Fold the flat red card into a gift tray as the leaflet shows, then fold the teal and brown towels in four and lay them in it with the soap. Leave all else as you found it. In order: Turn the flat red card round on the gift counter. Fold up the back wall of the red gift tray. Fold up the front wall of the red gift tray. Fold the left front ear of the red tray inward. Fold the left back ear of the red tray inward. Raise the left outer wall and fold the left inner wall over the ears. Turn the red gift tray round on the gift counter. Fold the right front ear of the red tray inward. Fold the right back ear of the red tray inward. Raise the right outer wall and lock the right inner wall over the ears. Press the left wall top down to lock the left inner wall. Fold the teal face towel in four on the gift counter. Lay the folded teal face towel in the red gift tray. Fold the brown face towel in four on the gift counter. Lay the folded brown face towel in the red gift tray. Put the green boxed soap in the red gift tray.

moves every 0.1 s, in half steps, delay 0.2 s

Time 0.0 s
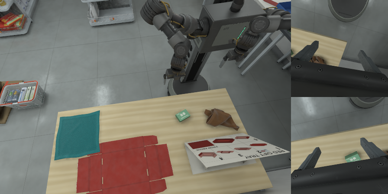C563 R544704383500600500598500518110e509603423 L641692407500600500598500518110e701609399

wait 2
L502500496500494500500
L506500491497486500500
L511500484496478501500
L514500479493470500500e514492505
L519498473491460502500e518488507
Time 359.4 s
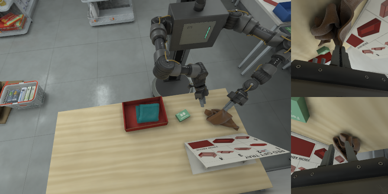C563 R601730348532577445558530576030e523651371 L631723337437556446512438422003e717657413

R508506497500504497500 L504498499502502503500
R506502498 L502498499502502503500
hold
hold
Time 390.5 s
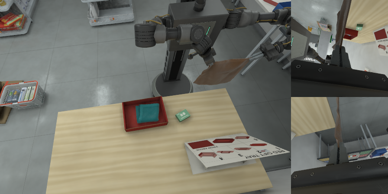C563 R601673395556582508486500599003e499610387 L664674404414550488514500401003e745651476

R497516500 L500516500
R497520500 L500518500
R500522500 L500522500
R501524502 L500526500
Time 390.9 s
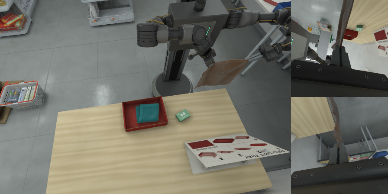C563 R601676395554584507486501599003e501609386 L664677404414550488514500401003e745652476

R501528502 L500528500
R500530500 L500530500
R499530498 L500530500
R499530498 L499530498
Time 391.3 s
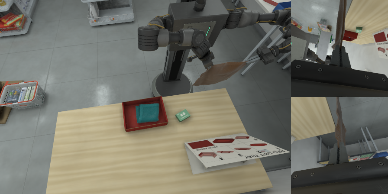C563 R602681395554584507486501599003e502613384 L664682404414550488514500401003e745653476

R501528492503500500500e504516492 L503528490503500500500
R503526480506500501500 L504526482504500499500e499492478
R504524469506500501500 L505524471507500500500e496486465
R505522464506500501500 L505522464506500501500
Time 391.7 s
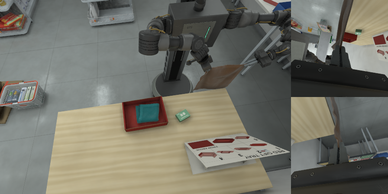C563 R602688394554584508486499599003e503617382 L664688402414550488514501401003e745654475

R503522465506500501500 L503522465506500501500
R505522466506500501500 L503520468506498501500
R505520471506500501500 L505520471
R505520471 L505522471504500499500
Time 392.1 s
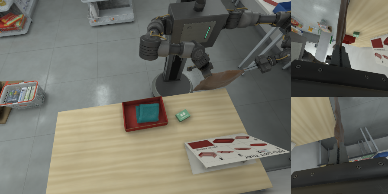C563 R603693386553584512485495599003e503622380 L665693395414550491514506401003e744651468

R504520469503502500500 L504522469504500499500
R505522466503502500500 L504520469503500500500
R505520466503500500500 L506520468504500502500
R505520471504500502500 L506518468
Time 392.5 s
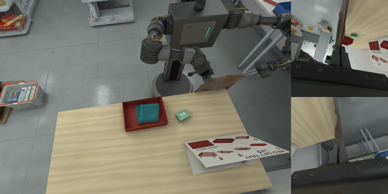C563 R604697380553584514486492599003e505626378 L666698389414550492514508401003e743651460

R505520471504500502500 L504520469503500500500
R504520469503500500500 L504520469503498500500
R504520469503500500500e511512494 L505520471504498499500
R504522469503500500500e514512495 L504520469
